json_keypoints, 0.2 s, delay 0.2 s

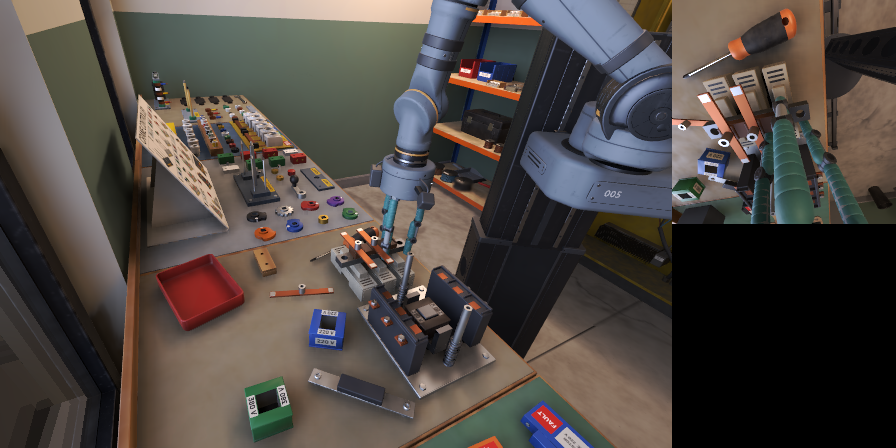R 110 -361 915, 4 -3 -100, -90 42 -5, 51. Base. Camera 712 -408 1345, -83 -11 -54, -16 99 4
{"arm": {"points": [105.3, -356.7, 1034.5, 142.0, -375.7, 916.4, 77.7, -345.5, 913.0]}, "base": [0.0, 0.0, 0.000]}

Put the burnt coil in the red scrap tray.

{"arm": {"points": [108.8, -355.1, 1093.2, 146.7, -372.8, 975.1, 80.7, -344.9, 971.5]}, "base": [0.1, 0.1, 0.000]}
